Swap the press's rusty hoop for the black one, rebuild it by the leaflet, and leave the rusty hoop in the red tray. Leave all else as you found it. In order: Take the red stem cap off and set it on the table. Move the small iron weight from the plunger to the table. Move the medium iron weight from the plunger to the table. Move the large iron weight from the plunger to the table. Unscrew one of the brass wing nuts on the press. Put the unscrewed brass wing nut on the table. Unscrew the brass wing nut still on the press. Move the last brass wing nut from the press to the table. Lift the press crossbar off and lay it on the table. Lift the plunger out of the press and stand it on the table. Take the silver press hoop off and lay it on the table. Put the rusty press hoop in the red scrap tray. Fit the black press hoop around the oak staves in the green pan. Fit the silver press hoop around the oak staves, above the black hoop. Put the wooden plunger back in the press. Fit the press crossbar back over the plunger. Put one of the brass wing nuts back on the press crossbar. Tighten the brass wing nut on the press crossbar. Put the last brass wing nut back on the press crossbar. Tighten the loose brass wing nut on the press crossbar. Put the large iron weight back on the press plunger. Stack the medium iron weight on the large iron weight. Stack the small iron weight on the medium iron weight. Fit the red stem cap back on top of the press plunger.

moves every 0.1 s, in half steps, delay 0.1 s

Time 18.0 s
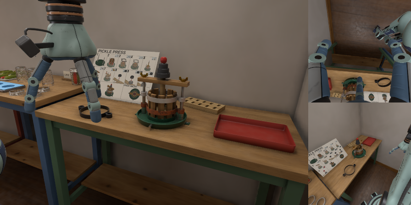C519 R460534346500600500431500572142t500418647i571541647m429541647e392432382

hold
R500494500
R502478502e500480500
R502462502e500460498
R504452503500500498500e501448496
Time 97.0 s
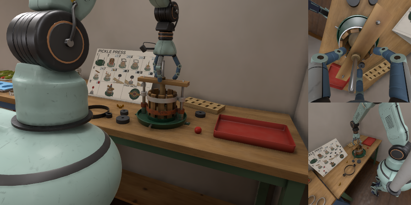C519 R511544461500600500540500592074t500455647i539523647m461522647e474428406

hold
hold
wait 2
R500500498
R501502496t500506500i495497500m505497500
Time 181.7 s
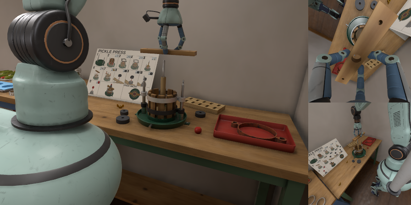C519 R514515456500600500539500592044t500465647i523517645m478517645e467419392

R494526513i495494498m505494498
R500518502
hold
R500500500
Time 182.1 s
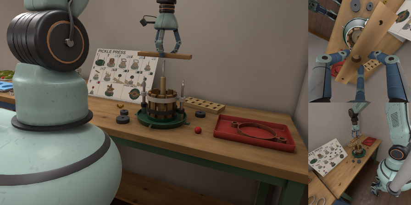C519 R512519461500600500539500592044t500465647i523517645m478517645e468421396

hold
hold
hold
R500516498498502502500
R498536498
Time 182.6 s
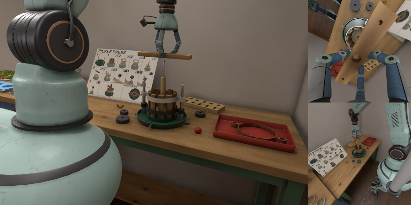C519 R512520461500600500539500592044t500466647i522517645m478517645e468421396

R500548500i496493498m504492498
R500550500498500500500
R500550500
R500546500
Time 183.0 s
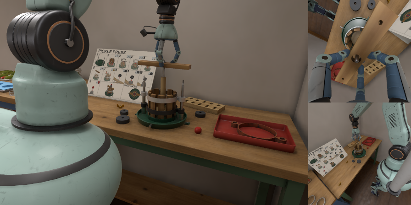C519 R512530460499600498540502592044t500465647i522517645m478517645e470423400

R500538500
R500528498
R498516498
R500504500
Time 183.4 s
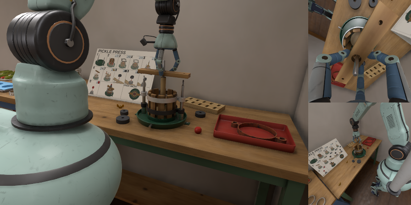C519 R512538460499600498540502592044t500465647i522517645m478517645e473426403

hold
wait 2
R500502502
R502506502
R502510502
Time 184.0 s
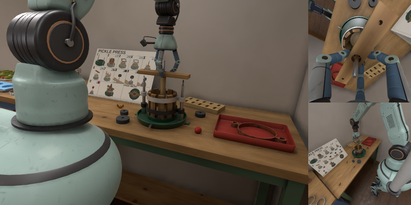C519 R512538461499600498540502592044t500465647i522517645m478517645e473426403

R500510500
hold
R498502498
R498506498
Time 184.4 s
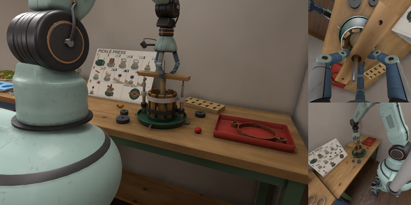C519 R512540461499600498540502592044t500465647i522517645m478517645e473426404

R498512500
hold
hold
hold
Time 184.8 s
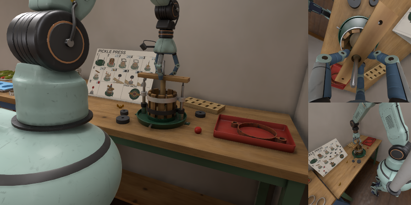C519 R511541461499600498540502592044t500465647i522517645m478517645e474427405

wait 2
R500510500
R500520500
R500522500i497492498m503491498
R500518500t500509498i497495499m503494498
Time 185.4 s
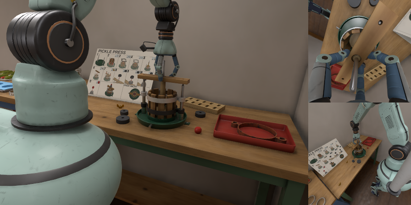C519 R511544460499600498540502592044t500465647i522517645m478517645e474428406

R500510500t500503500i499498500m501498500
Rt500499500i501501500m499501500
Rt500497500i503502500m497502500
Rt500495499i505502500m495502500
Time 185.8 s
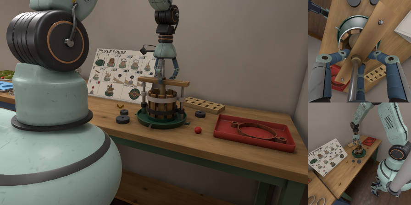C519 R511546461499600498540502592045t500464647i523517645m478517645e475428407

Rt500489499i514506501m485506501
Rt500493499i513504501m486505501
Rt500497500i510503501m490503501
Rm495501501
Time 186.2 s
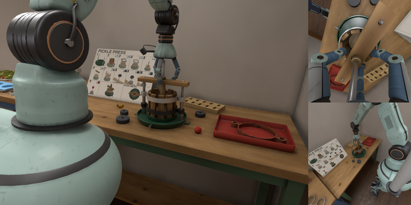C519 R511546461499600498540502592067t500455646i533522646m467522646e475429407

hold
Rm499500500
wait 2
R500486500
R500470500
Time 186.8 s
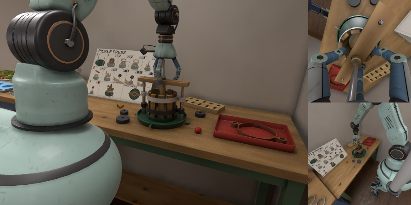C519 R511546461499600498540502592072t500456646i537522646m462522646e475429407

R500454498
R500444498
R500436500
R500436500
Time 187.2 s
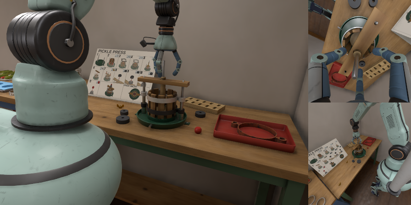C519 R511537460499600498540502592072t500456646i537522646m462522646e472425403

R500436500
R498438500t500506500i496497500m505497500
R490444503500496500500t500512500i490494500m510494500
R477456505500490500500t500512500m510494500
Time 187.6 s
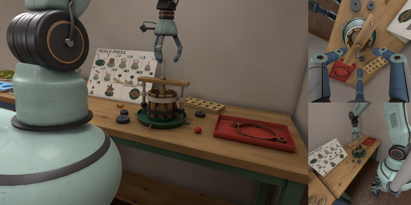C519 R511523460499600498540502592071t500457647i537522646m463522646e469422398

R450478511500480500500t500510500i491494500m509494500
R423502516500470502500t500503499i496497499m504497499
R405520517500460502500t500503500i497498500m503498500
R394532520500452502500t500503499i498499499m503498499
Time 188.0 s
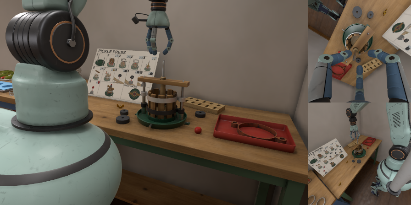C519 R501518462500600498527502596045t500470646i527515646m473516646e464419395

R394540520502446502500t500506498i494496498m507496498
R394544520502440502500t500501500i499500500m501499500
R397546518502436502500t500503499i496497499m504498499
R397548518502432502500t500499501i501501501m499500501
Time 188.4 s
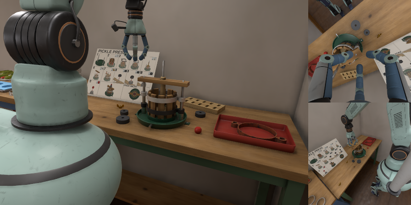C519 R478526466500600498486502599036t500474645i523513645m478513645e458419397

R399548518502432502500t500503499i496498499m504497499
R399548518502430502500t500497502i502502502m497502502
R399550518502428502500m497502501
R399552518502428502500t500497501
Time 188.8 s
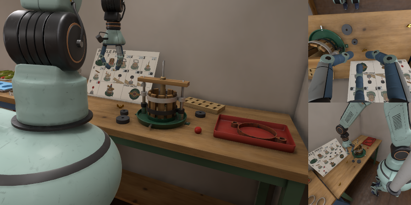C519 R456536470500600499439501579034t500474645i522513645m479512645e452421403

R401552519502428502500t500499500
R401552519502430500500i501500500
R401554517502432500500
R401554517500436502500
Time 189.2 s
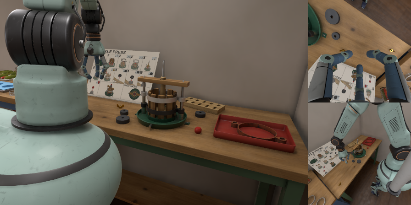C519 R434548475500600499407501536041t500471647i524514647m475514646e443427412

R401554517500440502500
R401554519502444502500
R403554517502448502500
R405554515502454500500
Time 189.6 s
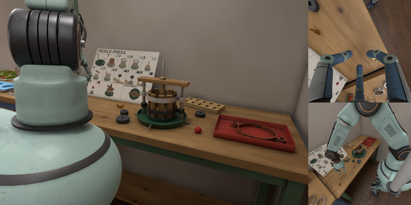C519 R413559478500600499401500490041t500471647i525514647m475514646e432435422

R419546515502466500500
R440534512500478502500
R469518506500490502500
hold
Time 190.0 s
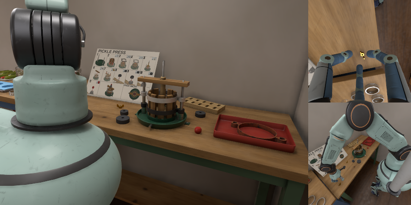C519 R395569482501600499407500463041t500471647i525514647m475514646e421445428

hold
hold
R500500500
hold
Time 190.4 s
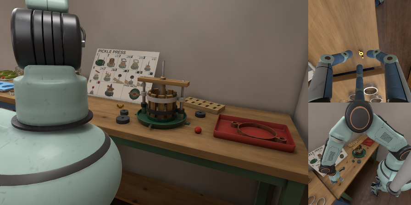C519 R394570482500600500407500462041t500471647i525514647m475514646e421445429

hold
R489518507500502500500
R478536513500504500500
R474546517500506500500
R478548515502506500500
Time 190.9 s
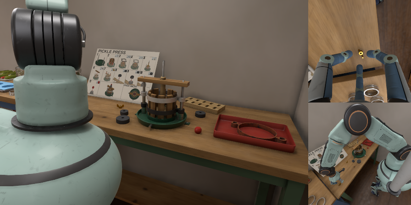C519 R392574483500600500407500464041t500471647i525514647m475514646e419449431

R487548508
R496544501t500505500i495497500m504498500
R500536500
R502528500t500505500m504498500
